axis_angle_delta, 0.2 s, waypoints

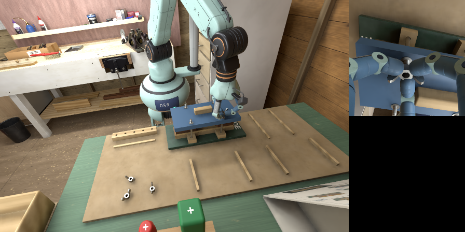R 457 188 137, -3 2 -100, -32 -95 -1, 10, tips 0 -13 132, 10 6 132, -12 8 132. Base. Camera 918 -15 522, -79 4 -61, 14 98 -11

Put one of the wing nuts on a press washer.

position: 0.0 0.0 -1.1; gripper: 0.0; thumb: 0.0 0.6 -0.4; index: -0.7 -0.4 -0.4; middle: 0.9 -0.7 -0.7
base: 0.0 0.0 0.0
